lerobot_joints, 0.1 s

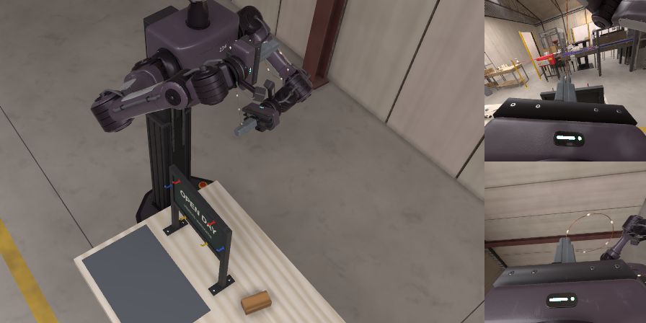R joints -53 123 95 72 -9 75 31, 493 -186 821, 0 100 0, 0 0 -100, 0. L joints 48 15 -41 110 -47 3 43, 423 -186 477, -1 -100 1, -94 0 -33, 0. Torso joints 842. Camera 1046 -976 1516, -39 52 -76, 73 67 8
{"right_j1.pos": -53.3, "right_j2.pos": 123.1, "right_j3.pos": 94.9, "right_j4.pos": 72.0, "right_j5.pos": -9.4, "right_j6.pos": 74.7, "right_j7.pos": 31.4, "right_grip.pos": 0, "left_j1.pos": 47.8, "left_j2.pos": 15.4, "left_j3.pos": -40.6, "left_j4.pos": 110.1, "left_j5.pos": -46.8, "left_j6.pos": 2.5, "left_j7.pos": 43.3, "left_grip.pos": 0, "t1.pos": 842.0}

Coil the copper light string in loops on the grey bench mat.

{"right_j1.pos": -52.9, "right_j2.pos": 123.2, "right_j3.pos": 94.7, "right_j4.pos": 71.9, "right_j5.pos": -10.0, "right_j6.pos": 74.8, "right_j7.pos": 32.0, "right_grip.pos": 0, "left_j1.pos": 49.0, "left_j2.pos": 17.2, "left_j3.pos": -42.2, "left_j4.pos": 116.2, "left_j5.pos": -45.0, "left_j6.pos": -0.6, "left_j7.pos": 34.3, "left_grip.pos": 0, "t1.pos": 842.0}
